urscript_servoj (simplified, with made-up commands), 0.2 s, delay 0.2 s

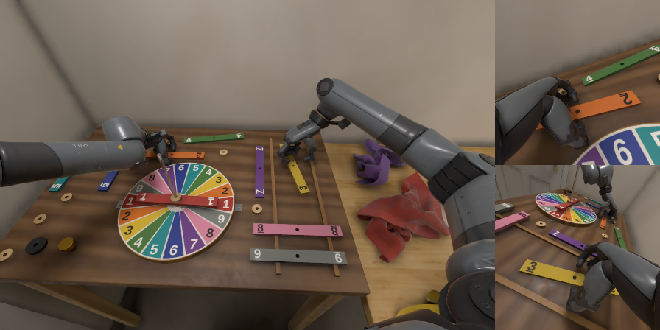R joints 47 59 -40 77 109 -84 -51, 572 -278 22, -28 3 -96, 25 97 -4, 24, tips 18 19 108, 26 74 109, 6 43 75, -13 40 67. L joints 87 50 -110 84 67 -24 77, 711 117 -1, -5 -27 -96, -100 5 4, 24, tips 17 -18 108, 26 -74 109, 6 -43 75, -13 -41 67. Torso joints 628. Base. Camera 128 -18 524, 67 -15 -72, -22 -98 0
right: servoj([0.8175, 1.0311, -0.6917, 1.3420, 1.9000, -1.4700, -0.8887])
right: rq_move(192)
right: set_thumb([0.018, 0.019, 0.108])
right: set_index([0.026, 0.074, 0.109])
right: set_middle([0.006, 0.043, 0.075])
right: set_ring([-0.013, 0.040, 0.067])
left: servoj([1.5107, 0.8726, -1.9147, 1.4650, 1.1653, -0.4118, 1.3501])
left: rq_move(191)
left: set_thumb([0.017, -0.018, 0.108])
left: set_index([0.026, -0.074, 0.109])
left: set_middle([0.006, -0.043, 0.075])
left: set_ring([-0.013, -0.041, 0.067])
set_torso([0.628])
set_base([0.000, 0.000, 0.0000])

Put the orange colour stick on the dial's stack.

right: servoj([0.8187, 1.0290, -0.6924, 1.3389, 1.8993, -1.4708, -0.8892])
right: set_thumb([0.018, 0.018, 0.108])
right: set_index([0.027, 0.074, 0.109])
left: servoj([1.5068, 0.8709, -1.9159, 1.4612, 1.1666, -0.4062, 1.3442])
left: rq_move(225)
left: set_thumb([0.017, -0.029, 0.108])
left: set_index([0.025, -0.064, 0.109])
set_base([0.000, 0.000, -0.0004])
